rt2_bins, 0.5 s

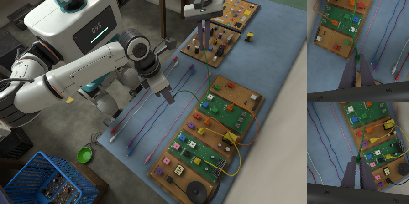R 525 -57 225, 30 12 -95, 83 -53 19, 10. L 511 228 226, 30 -14 -94, -85 -49 -20, 10. Base. Camera 681 -287 745, -34 32 -89, 81 58 -10

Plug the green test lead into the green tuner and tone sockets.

0 193 188 134 187 101 95 254 181 123 134 69 105 163 255 128 128 128
